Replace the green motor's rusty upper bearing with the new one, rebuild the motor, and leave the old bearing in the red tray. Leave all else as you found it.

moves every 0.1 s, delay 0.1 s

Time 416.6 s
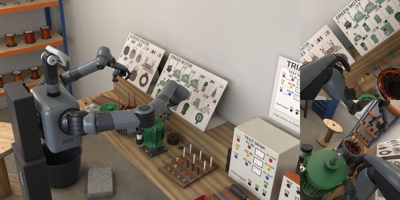C529 R517778699500600500420499559005t517531608i525561609m506544575r487540566e491724615 L453752767500600500421500438029t517484608i527422609m506456575r487460566e358754767

R498499501500471500500e493502537
R499498501499490499500
hold
hold
hold
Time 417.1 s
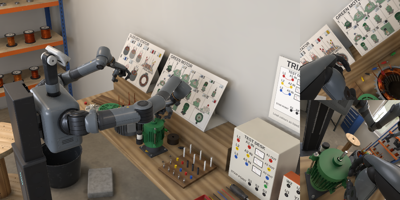C529 R516778699500600500407499537005t517531608i525561609m506544575r487540566e489724624 L452752767500600500421500438029t517484608i527422609m506456575r487460566e358755767

Rt500501500
Rt500505500i500495500
R500500500500501500500
R500500499500502500500t500504500i500495500
R500500499500502500500t500498499i499495500
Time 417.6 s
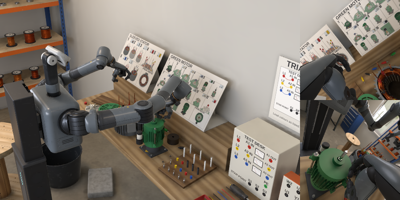C529 R516778699500600500408500538000t517535608i525556609m506544575r487540566e489724624 L453752767500600500421500438029t517484608i527422609m506456575r487460566e358755767

R499500500500502500500i499495500
Rt501501499i500499499
R501501500500502500500t501506498i500498498m500500498r500500498
R502501500500505500500t501507498i500498497m500500497r500500497
R501501500500522500500i500497498
